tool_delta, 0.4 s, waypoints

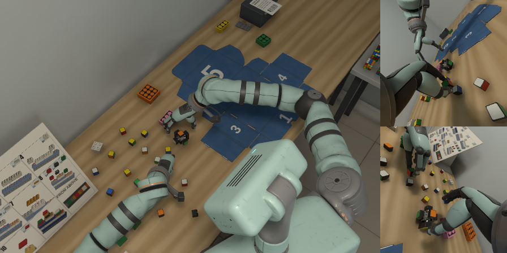R -40 1100 695, -4 100 -1, -99 -4 -15, 72, tips 13 -3 104, 20 82 105, 5 82 105. L -76 1128 563, 0 96 27, -21 27 -94, 5, tips 13 -27 104, 13 -53 105, 6 -37 56. Base. Camera 1185, -1 84 54, 100 1 0

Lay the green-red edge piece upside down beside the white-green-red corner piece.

R501500501502499561499t501499500i500500500m500500500 L537482503501446529495t501490497i501509497m500499497 B500500500
